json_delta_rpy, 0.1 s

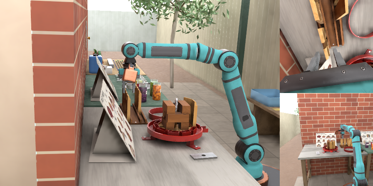R 820 -44 180, 0 0 -100, -100 7 1, 42. Camera 1168 1721 594, -22 -95 -23, -98 22 4

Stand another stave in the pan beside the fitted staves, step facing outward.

{}
